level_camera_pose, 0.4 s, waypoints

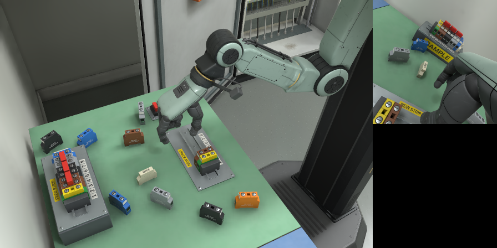R -19 701 640, 0 100 0, -93 0 -36, 37, tips 19 17 148, 20 95 150, 8 52 87, -13 48 77. Base. Camera 794, 0 72 70, 100 0 0
R495675410500600500407500464037t500500500i500500500m500500500r500500500 B500500500

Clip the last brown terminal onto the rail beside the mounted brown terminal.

R462678423500600501402501479037m500500503r500500503
